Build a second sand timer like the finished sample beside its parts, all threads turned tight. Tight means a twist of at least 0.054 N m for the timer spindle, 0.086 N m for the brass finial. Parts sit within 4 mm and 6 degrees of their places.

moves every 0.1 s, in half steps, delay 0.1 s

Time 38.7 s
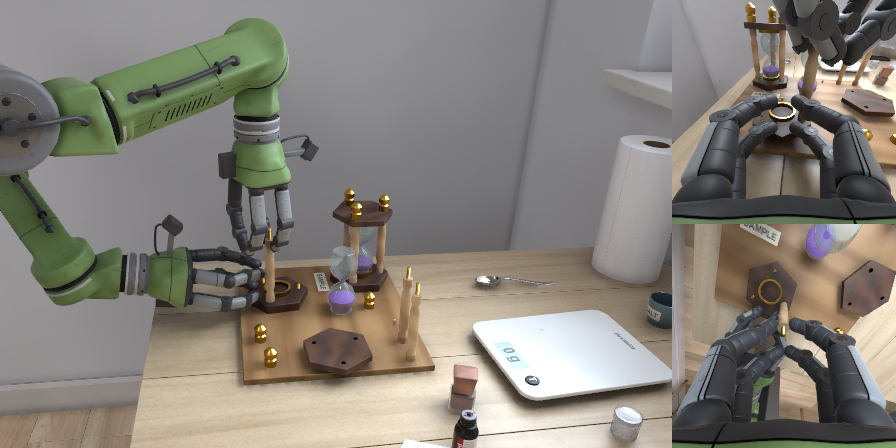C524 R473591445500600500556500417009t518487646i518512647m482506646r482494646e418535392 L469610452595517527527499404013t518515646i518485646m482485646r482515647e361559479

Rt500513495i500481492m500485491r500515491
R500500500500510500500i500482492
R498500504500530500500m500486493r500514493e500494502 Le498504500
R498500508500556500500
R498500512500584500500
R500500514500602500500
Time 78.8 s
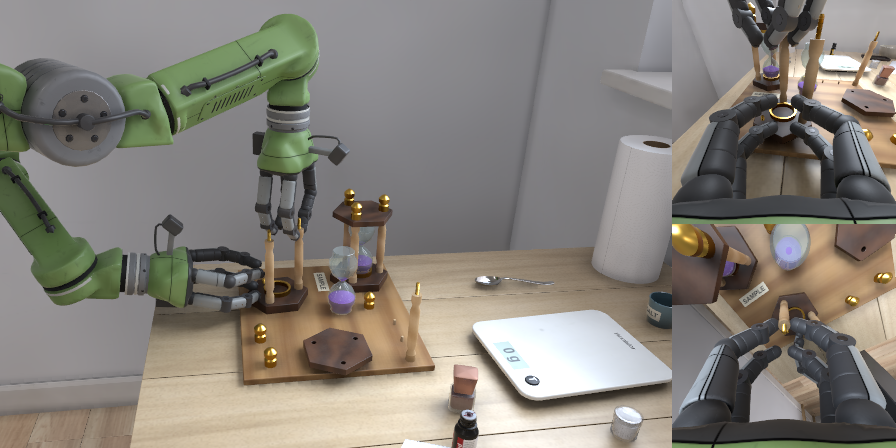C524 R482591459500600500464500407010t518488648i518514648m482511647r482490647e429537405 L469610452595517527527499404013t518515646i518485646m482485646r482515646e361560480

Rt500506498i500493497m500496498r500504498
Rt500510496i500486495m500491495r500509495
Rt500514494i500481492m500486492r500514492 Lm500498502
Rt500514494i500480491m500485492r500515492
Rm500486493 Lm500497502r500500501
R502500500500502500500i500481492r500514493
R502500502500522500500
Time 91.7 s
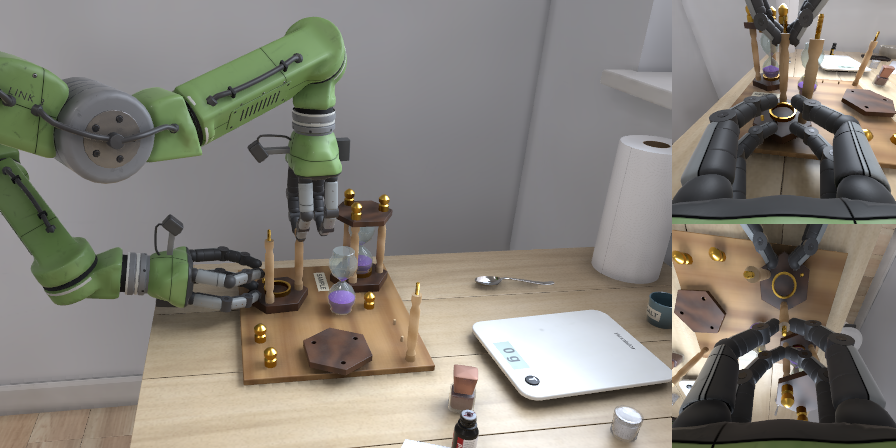C524 R491591458500600500480500598006t518490646i518512646m482505645r482496645e435542407 L469610452595517527527499404013t518515646i518485646m482485647r482515647e360561480

R497500484500598500500
R496500486500584500500
R496500488500572502500
R494500490500564502500
R494498492500562500500
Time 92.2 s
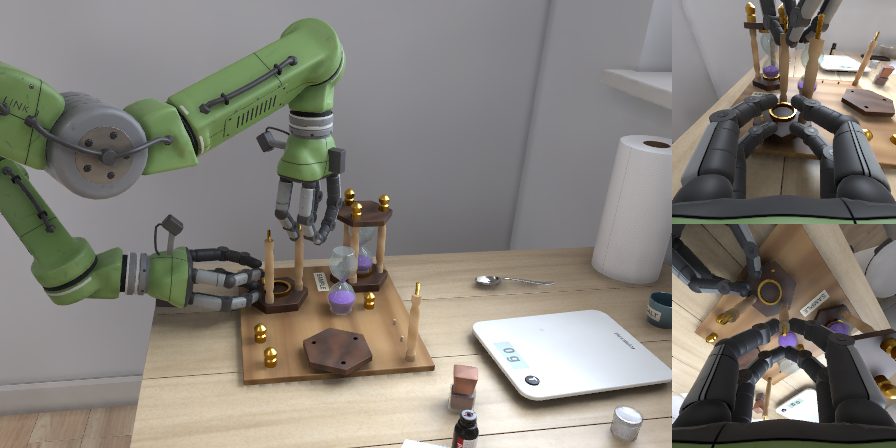C524 R490591455500600500558500582006t518490646i518512646m482505645r482496645e434545405 L469610452595517527527499404013t518515646i518485646m482485647r482515647e360561480

R492500494498562500500
R494500496500554500500
R494500496500542500500
R496498496500526500500
hold
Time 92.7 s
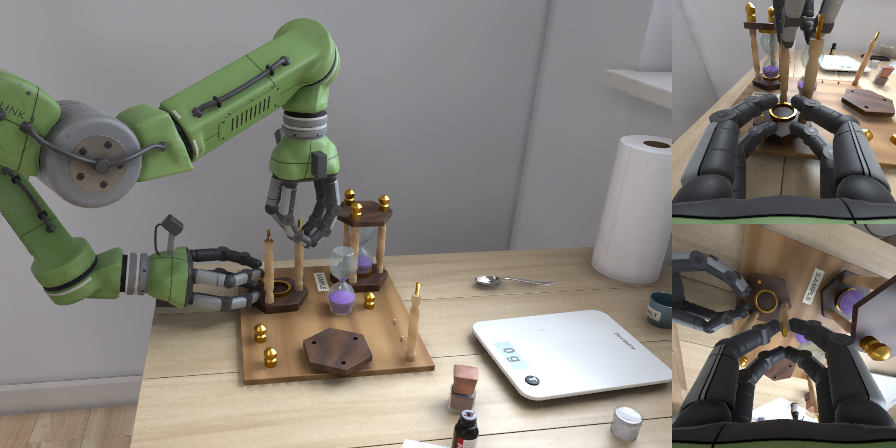C524 R488591453501600500589500545006t517490646i518512646m482505645r482496645e432547404 L469610452595517527527499404013t518515646i518485646m482485647r482515647e360561480

R500500500
Lr500502500
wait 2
Rt501513494i500482492m500484492r500516492 Lr500502501
Rt500500501i500499500m500499500r500501500
Rt500499500i500501500m500501500r500499500
Rt500499500i500501500m500501500r500499500
Rt500498499i500501499m500501499r500499499
Rt500498499i500502499m500502499r500498499
Rt500494499i500506499m500508500r500490500
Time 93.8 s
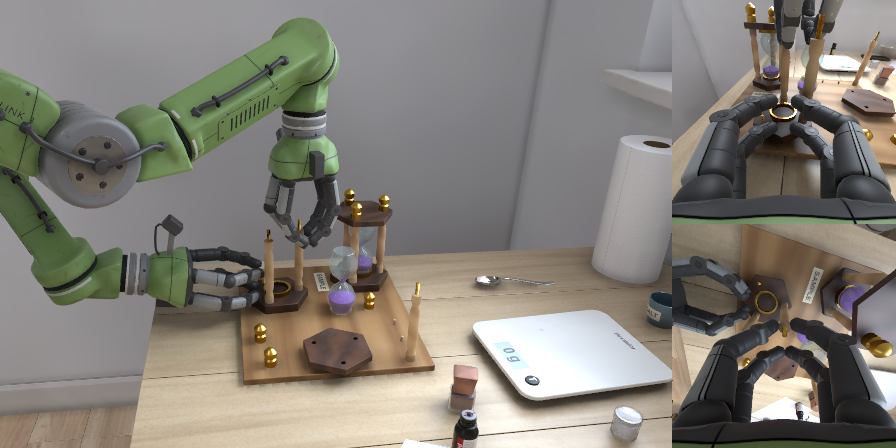C524 R488591453500600500590500544012t517487647i518515647m482508645r482493646e432547404 L469610452595517527527499404013t518515646i518485646m482485647r482515647e360561480

Rt501496500m500509501r500490501
Ri500502500
Rr500496501 Lm500498502
Lr500501501
hold
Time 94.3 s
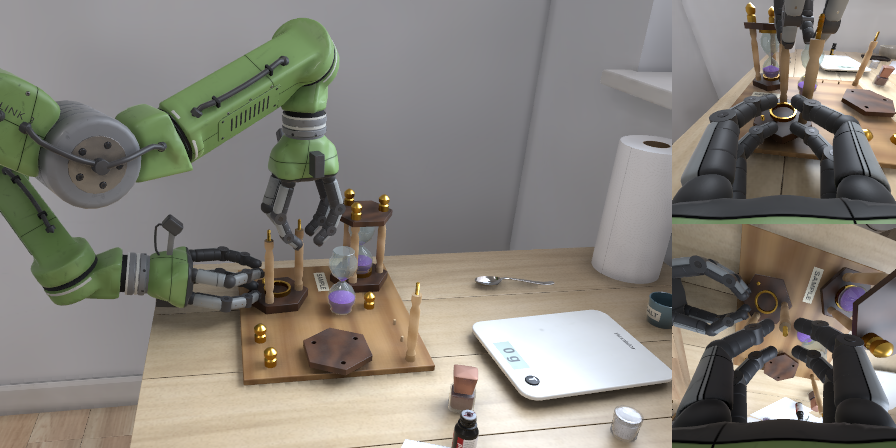C524 R488591453501600500590500544020t518482647i518519646m482517646r482483647e432547404 L469610452595516527527499404013t518515646i518485646m482486647r482516647e360561480

Rr500499500 Lm500497501
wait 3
R506490496500496502500 Lm500497501
R512476492500486500500t500498500i500501500m500503500r500498500
R527456483500464500500 Lr500500499
R543442471500442500500
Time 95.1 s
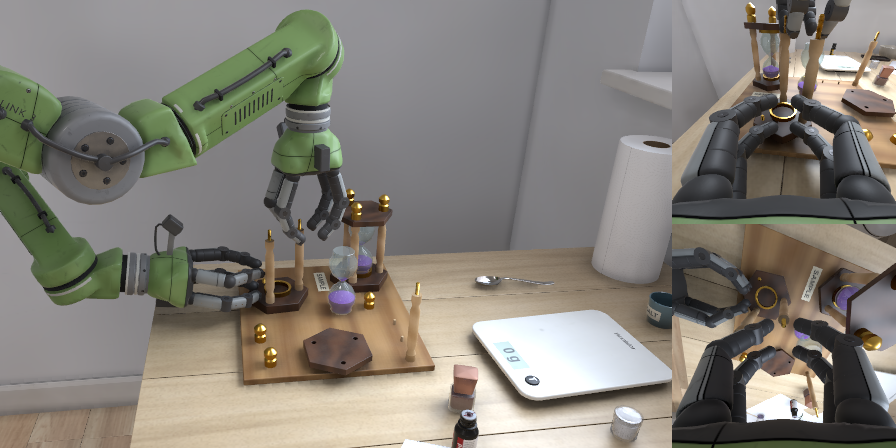C524 R490588452500600500586500551021t518481647i518519646m482518646r482481647e433546404 L469610452595516527527499404013t518515646i518485646m482486647r482515647e360561480

R559438462500420500500 Lm500496500
R565444456500404500500
R567460456500396500500
R565478456498394500500
R563492456498394500500
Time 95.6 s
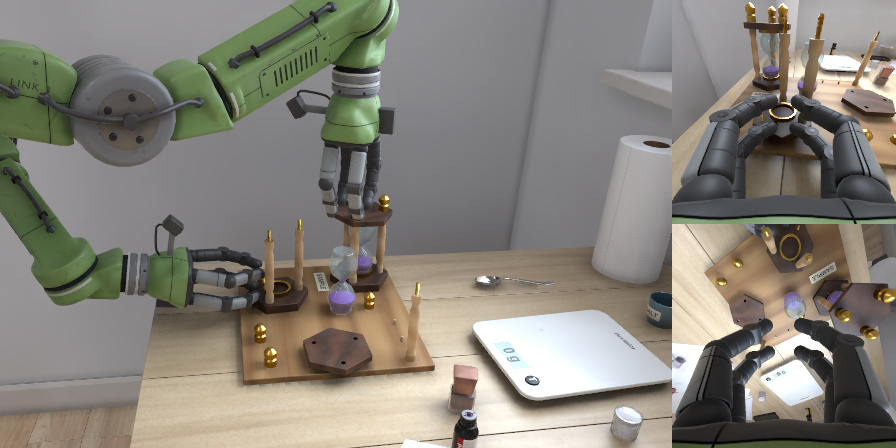C524 R506574442500600501521500598023t518480647i518519646m482520646r482480647e443535402 L469610452595517527527499404013t518515646i518485646m482485646r482515646e361561480

R561500456500394500500 Lm500497502r500501501
R557508456500394500500
R552516454500396498500
R548528454500400498500
R541540459500410498500
